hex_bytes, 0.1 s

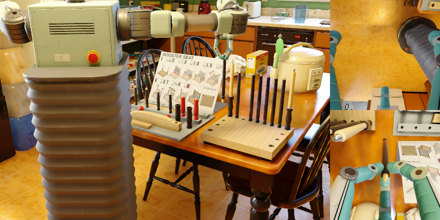R 276 387 1673, 0 100 1, -44 0 90, 8, tips 0 -11 145, 10 6 145, -11 6 145. L -551 248 1762, 0 100 0, 100 0 -2, 142, tips 0 82 147, 71 -41 147, -71 -41 147. Base. Camera 712, -1 36 93, 100 2 0

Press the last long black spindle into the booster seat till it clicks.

7966CE7FA800800800E7D800800800800800800800800800800800800800800800000800800800800800800800800800800800800
